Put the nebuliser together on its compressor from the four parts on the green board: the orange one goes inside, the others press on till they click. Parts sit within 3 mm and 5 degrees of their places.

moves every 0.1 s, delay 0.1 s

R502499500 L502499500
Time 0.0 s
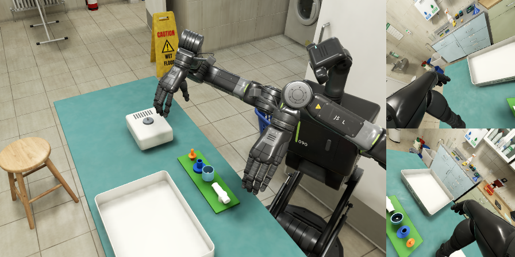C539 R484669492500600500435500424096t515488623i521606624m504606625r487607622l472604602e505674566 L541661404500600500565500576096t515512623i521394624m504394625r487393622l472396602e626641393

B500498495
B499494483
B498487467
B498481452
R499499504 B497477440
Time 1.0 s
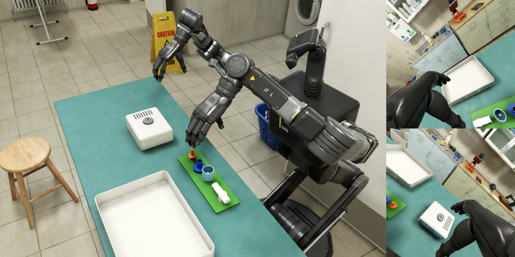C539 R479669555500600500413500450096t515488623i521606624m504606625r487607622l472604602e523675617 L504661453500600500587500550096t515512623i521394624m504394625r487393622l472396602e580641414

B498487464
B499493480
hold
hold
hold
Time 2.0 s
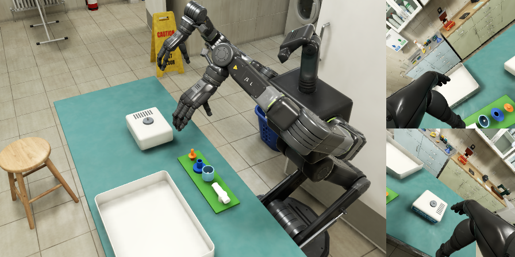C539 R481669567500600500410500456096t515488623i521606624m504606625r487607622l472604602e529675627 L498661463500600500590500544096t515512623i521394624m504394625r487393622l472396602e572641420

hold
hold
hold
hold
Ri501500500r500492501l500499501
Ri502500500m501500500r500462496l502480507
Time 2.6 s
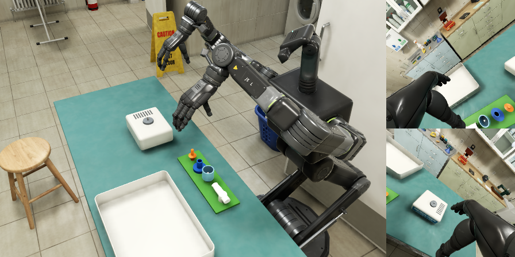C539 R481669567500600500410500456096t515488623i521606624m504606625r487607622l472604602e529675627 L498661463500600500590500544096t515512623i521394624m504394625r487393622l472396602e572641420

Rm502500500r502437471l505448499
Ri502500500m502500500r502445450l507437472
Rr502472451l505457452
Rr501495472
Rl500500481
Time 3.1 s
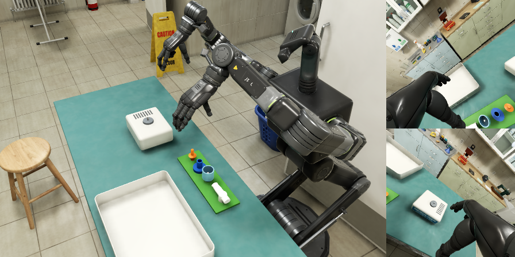C539 R481669567500600500410500456096t515488623i524605624m506606625r489540572l479538571e529675627 L498661463500600500590500544096t515512623i521394624m504394625r487393622l472396602e572641420

Rr500500497
R503501495t500505501i500492501m500494500r500500498l501500498 L505499494
R506504486t500511501i500486501m500489500 L510499486
R509508475t500511501i500486501m500488500 L517499475
R512511466t500513500i500489500m500488500 L522499466
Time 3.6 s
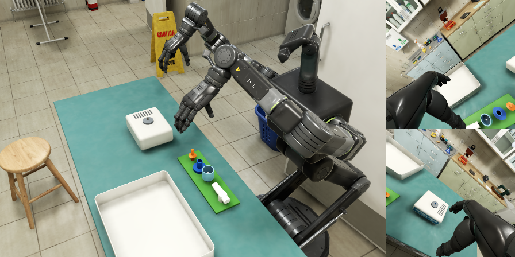C539 R482671562500600500410500456083t515497624i524592626m506597625r490540566l479539560e528674626 L501661458500600500590500544096t515512623i521394624m504394625r487393622l472396602e575642415

R515515459t500511500i500496500m500489500 L527499460
R517517454t500506500i500496500m500495500 L529499457e531508468
R518519451t500504500m500496500 L531499454e534508469
R518519450t500508500i500496500m500497500r500500499l500500499 L531498454e535510471
R517519450500499500500t500502500i500499500m500498500 L531499453e535513473
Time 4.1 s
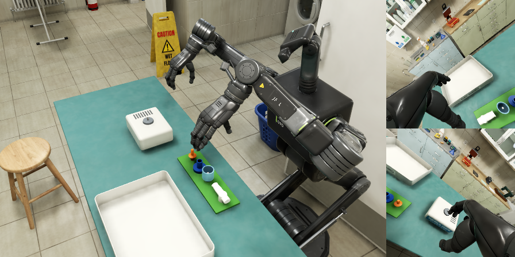C539 R490680539500600500410500456063t515508624i524586626m506586625r490540566l479539560e521669618 L515661436500600500590500544096t515512623i521394624m504394625r487393622l472396602e591647399

R517519450t500507500i500497500m500496500 L530499453
R518520450t500497500i500501500m501500500e479484467 L531499453
R518519450r500500501e479484464 L531499453
R518519450i500501500e479485460 L531499453
R518519450499499500500m500501500e480487455 L531498454
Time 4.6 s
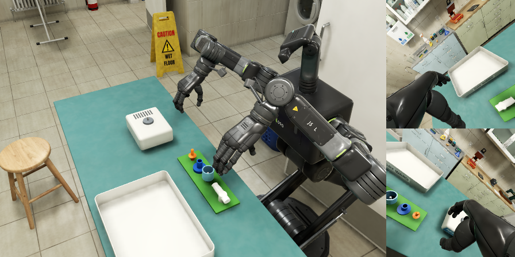C539 R497690513500600501411500455062t515509624i524585626m507585625r490540566l479539559e510661601 L530661412500600500590500544096t515512623i521394624m504394625r487393622l472396602e609655387

R517519451e482489453 L530499455
R516519451e484491448 L530498456
R517520451e486493446 L527499460
R517519452e490494445 L523498466
R517520452 L518499473
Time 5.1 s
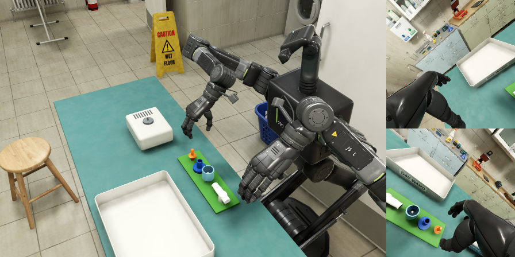C539 R505701488500600501411500455062t515508624i524585626m507585625r490540566l479539559e502657574 L543661390500600500590500544096t515512623i521394624m504394625r487393622l472396602e623662383

R516522453 L513499482
R515524458 L508499489
R512524466
R508521477
R505519488
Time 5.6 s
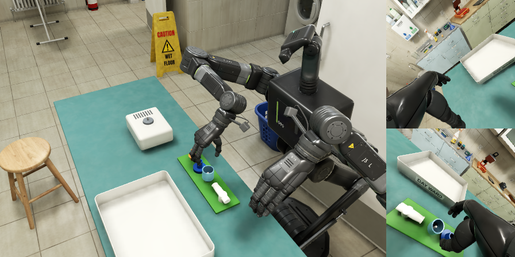C539 R511713468500600501411500455062t515508624i524585626m507585625r490540566l479539559e500659551 L547661384500600500590500544096t515512623i521394624m504394625r487393622l472396602e626663382

R502514496
R501509500
R501505501
hold
R500501501
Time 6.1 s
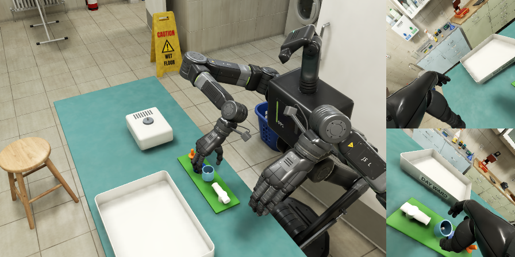C539 R512718466500600500411500455062t515508624i524585626m507585625r490540566l479539559e500662549 L547661385500600500590500544096t515512623i521394624m504394625r487393622l472396602e626663382

hold
hold
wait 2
R501498502 L501498502
R501497503 L501497503
hold
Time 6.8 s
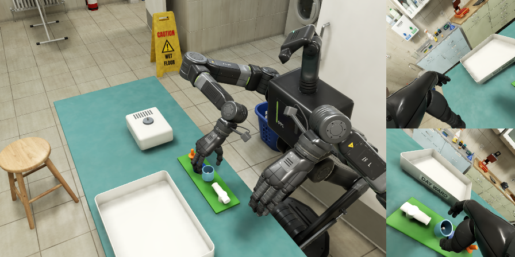C539 R512718466500600500411500455062t515508624i524585626m507585625r490540566l479539559e500662549 L547661385500600500590500544096t515512623i521394624m504394625r487393622l472396602e626663382

hold
hold
R499508502t500503500i500498500m500498500
R498516503t500505500i500496500m500495500
R499521503t500505500i500496500
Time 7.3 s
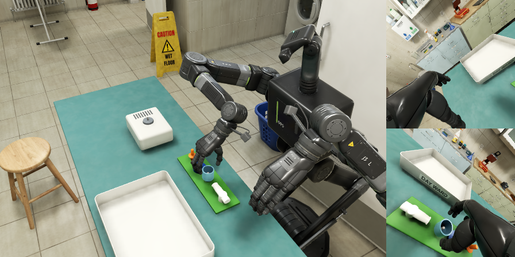C539 R512720467500600500411500455060t515509624i524584626m507585625r490540566l479539559e499662550 L547661385500600500590500544096t515512623i521394624m504394625r487393622l472396602e626663382

R500520502t500505500i500495500m500495500
R500516502t500504500i500495500m500495500
R500510501t500504500i500495500m500495500
Rt500504500i500495500m500495500
R501501501t500504500i500494500m500495500
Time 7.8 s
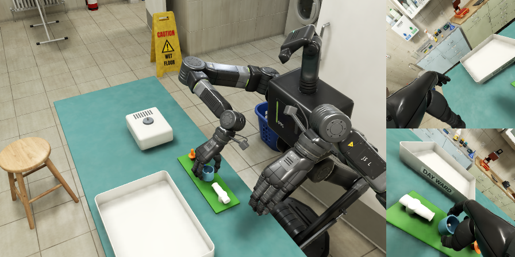C539 R511728467500600500411500455046t515516624i524577626m507576625r490540566l479539559e498667549 L547661385500600500590500544096t515512623i521394624m504394625r487393622l472396602e626663382

Rt500504500i500494500m500495500
Rt500504500i500494500m500495500
Rt500502499i500498499m500499499r500500499
Rt500507499i499497499m500498499r500500498l500500499
Rt501512498i499495498m499496498r500500497l501500497
R500496501t501510499i499495499r500500497
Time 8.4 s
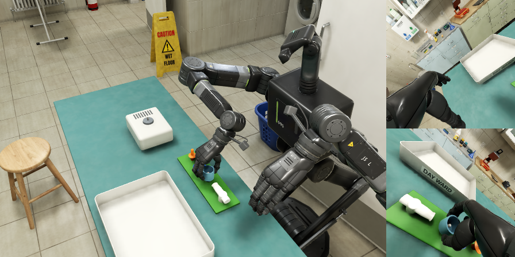C539 R511728467500600500411500455039t515519624i524573625m506573625r490540565l479539558e498668549 L547661385500600500590500544096t515512623i521394624m504394625r487393622l472396602e626663382

R500490501r500500497l501501497
R499481503t500507499r500500497l501501497
R497473506i500496500m500497500r500500497
R489469514r500500497l500500498
R478468526t500506499l500501498
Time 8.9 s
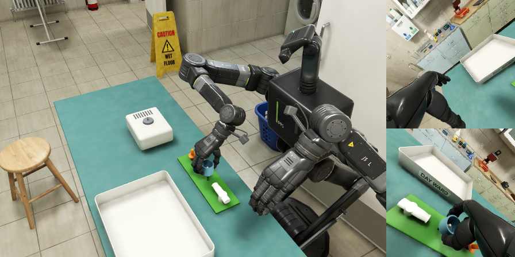C539 R510719469500600500411500455039t515519624i524573626m506573625r490540560l479540554e499663553 L547661385500600500590500544096t515512623i521394624m504394625r487393622l472396602e626663382

R468473537r500501498
R464478542l500501499e503496554
R463483543r500502499
R462486544
R462488544l500500501
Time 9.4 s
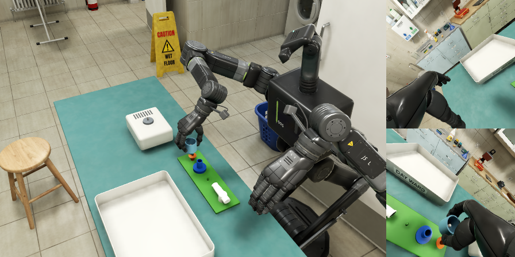C539 R494709487500600500411500455039t515519624i524572626m506572625r490541558l479541552e500661574 L547661385500600500590500544096t515512623i521394624m504394625r487393622l472396602e626663382

R461487544
R461487545
R461487545
R462488545
R461488544
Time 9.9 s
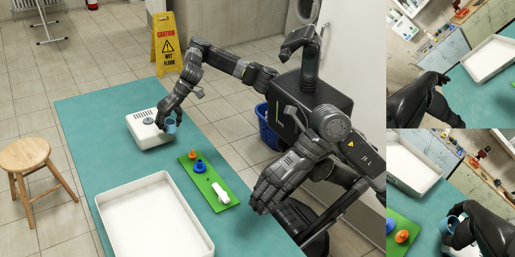C539 R474703509500600500411500454039t515519624i524572626m506572625r490542558l478541553e506667597 L547661385500600500590500544096t515512623i521394624m504394625r487393622l472396602e626663382

R461489544e514506525
R462490544
R464493542
R468498537
R477504527
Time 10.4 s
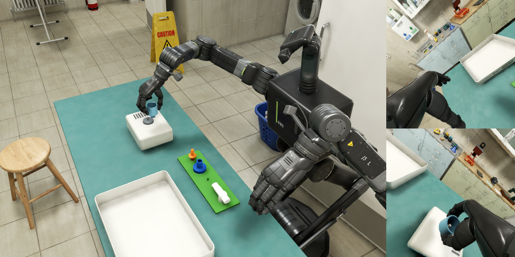C539 R454699533501600500411500455039t515519624i524572626m506572625r490542558l478541553e513672610 L547661385500600500590500544096t515512623i521394624m504394625r487393622l472396602e626663382

R487510516
R495512507
R499509502
R501504501
R501502500
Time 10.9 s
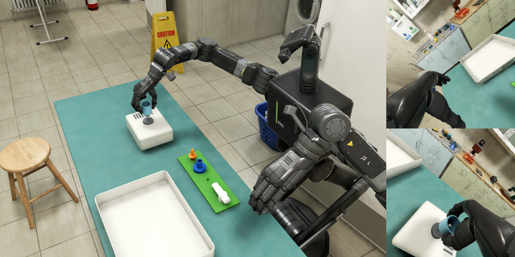C539 R450704537500600500411500455039t515519624i524572626m506572625r490542558l478541553e514675612 L547661385500600500590500544096t515512623i521394624m504394625r487393622l472396602e626663382

hold
hold
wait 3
R502499500
R502499499
hold
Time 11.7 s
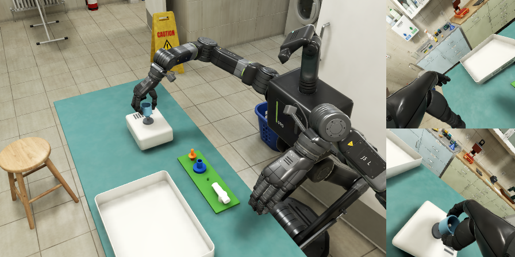C539 R450704537500600500411500455039t515519624i524572626m506572625r490542558l478541553e514675612 L547661385500600500590500544096t515512623i521394624m504394625r487393622l472396602e626663382

hold
hold
R503500502498500503500
R505502504496500507500
R506503505495500509500
R506503504496500509500
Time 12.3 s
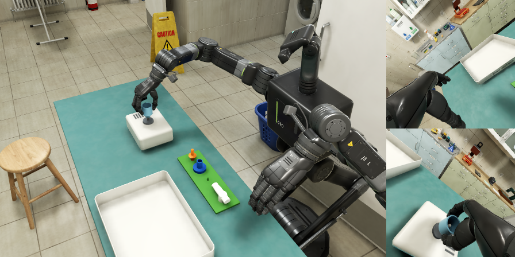C539 R451705537496600498411495455039t515519624i524572626m506572625r490542558l478541553e516676615 L547661385500600500590500544096t515512623i521394624m504394625r487393622l472396602e626663382

R504503502497500505500
R502503500
R498502498
R496501497501500499500
R494501497504500493500
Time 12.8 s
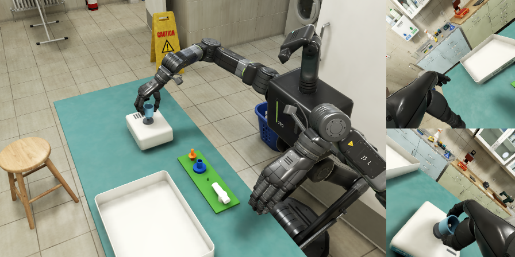C539 R451707538488599493412486455039t515519624i524572626m506572625r490542558l478541553e519679618 L547661385500600500590500544096t515512623i521394624m504394625r487393622l472396602e626663382

R494502497506500488500
R497502498505499491500
R501501500
R503500502501500500500
hold
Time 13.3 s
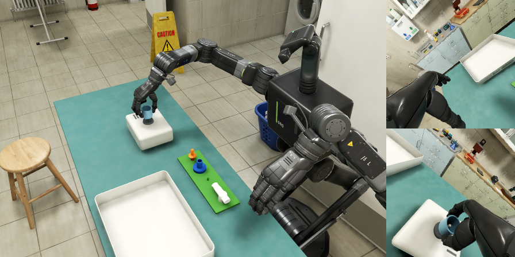C539 R450708537500600500411500454039t515518624i524572626m506572625r490542558l478541553e514676613 L546661385500600500590500544096t515512623i521394624m504394625r487393622l472396602e626663382

hold
hold
R501505500t501509499i499496499m501497499r500500501
R501511500t502517497i499492498m501493498e501500502
R501515500t503526494i498487497m500489496r499500500
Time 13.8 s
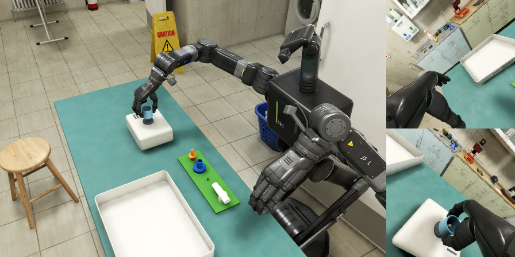C539 R450709537500600500411500454039t515518624i524572626m506572625r490542558l478541553e515677613 L547661385500600500590500544096t515512623i521394624m504394625r487393622l472396602e626663382

R501515501t503527493r499501498l500500499
R501515501t503527493m499489497l500501498
R501513501i499487497m499488497r500501498
R501506501
R500499501m500488497
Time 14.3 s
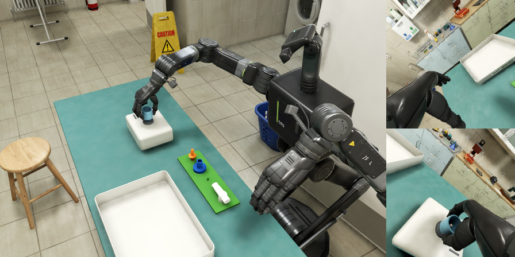C539 R450711537499600499411498454037t515520624i523571625m506571624r490543557l478542552e515677614 L547661385500600500590500544096t515512623i521394624m504394625r487393622l472396602e626663382

R500499501
R501499501500500499500
hold
Rt501523495i499489498m500490497r500500499l500500499
hold
Rt501512498i499494499m500495499
R501499500t501500500i500499500m500499500r500500501l500500501
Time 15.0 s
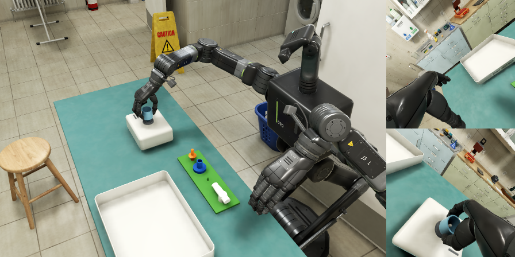C539 R450711537500600500411500454039t515518624i524572626m506572625r490543556l478542551e515676613 L547661385500600500590500544096t515512623i521394624m504394625r487393622l472396602e626663382

Rt500499500i500501500m500501500r500500501
Rt500499500i500502500m500501500
R502496500t500499500i500502500m500502500
R501491500t500498500i500503500m500503500
R501481500t500495500i500506500m500507500r500498502l501498502
R501472501t500497500m500506500r500499504l501499503
R509470494m500503500l501498505
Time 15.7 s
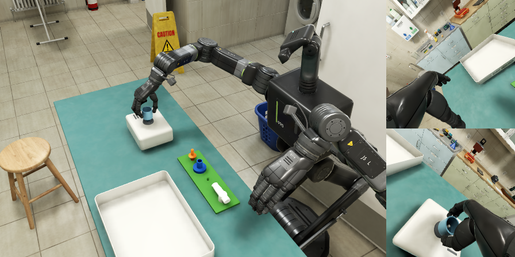C539 R450707537500600500411500454046t515515624i524576626m506576625r490542557l478542552e515676613 L547661385500600500590500544096t515512623i521394624m504394625r487393622l472396602e626663382

R523477481r500500502
R535487470r500499505l500500503
R542498465t500501500l500500502e495488489
R543507464r500499504e493491487
R544511463r500500502e491492484
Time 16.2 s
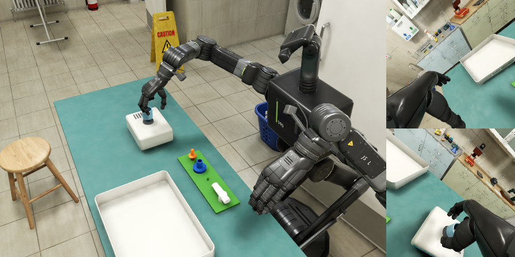C539 R464699525500600500411500454051t515514624i524579626m506579625r490540564l478540558e512670608 L547661385500600500590500544096t515512623i521394624m504394625r487393622l472396602e626663382

R543512464l501500501
R544512464
R544513464
R543515464l500499501
R539517468
